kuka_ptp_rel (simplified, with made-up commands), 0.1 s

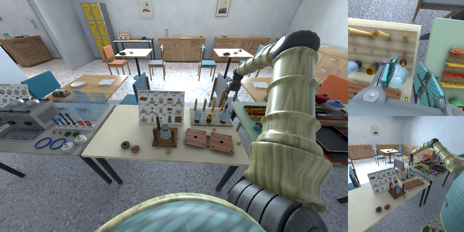R joints 135 47 -16 64 -21 -57 7, 681 -882 213, 0 0 -100, -67 -74 0, 50. Torso joints 635. Base. Head -27 41. Camera 126 -58 772, 67 -33 -66, -45 -89 -1

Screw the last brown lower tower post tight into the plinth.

PTP_REL {A1 0.43, A2 -0.31, A3 -0.30, A4 0.58, A5 -0.10, A6 0.26, A7 0.31}
